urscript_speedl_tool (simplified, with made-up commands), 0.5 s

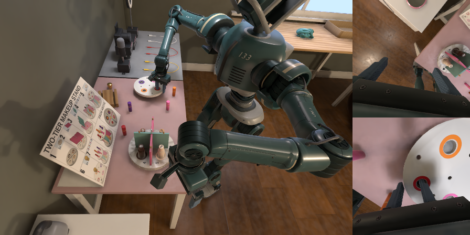R -37 791 948, 0 100 1, -88 0 47, 38. L 58 512 218, 0 100 0, -45 0 89, 110. Base. Camera 836, 6 74 67, 100 -8 0

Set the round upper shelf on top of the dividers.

right: speedl(in_tool([0.000, 0.000, 0.000, 0.00, 0.00, 0.00]), a=5)
right: rq_move(255)
left: speedl(in_tool([0.000, 0.000, 0.000, 0.00, 0.00, 0.00]), a=5)
left: rq_move(0)
set_base([0.000, 0.000, 0.000])
